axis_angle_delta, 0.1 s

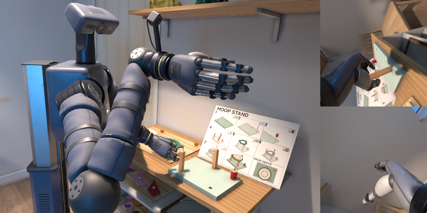R 427 -470 555, 99 -13 0, -13 -99 -7, 96, tips 15 -12 123, 21 106 124, 4 106 125, -13 107 122, -28 104 102. L 408 38 103, 71 45 -54, -50 87 6, 20, tips 15 -22 124, 16 -71 125, 6 -43 70, -10 -41 60, -22 -40 55. Base. Camera 227 -932 600, 11 96 -26, 99 -10 4

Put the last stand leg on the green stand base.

right position: 0.0 0.1 0.0
left position: -1.5 1.2 0.5; rotation: 0.08 0.64 -0.76 12.5; gripper: 1.9; thumb: 0.0 0.0 0.0; index: 0.0 0.1 0.0; middle: 0.0 0.0 0.4; ring: 0.0 0.0 0.2; little: 0.1 0.1 0.4
base: 0.0 0.0 0.0
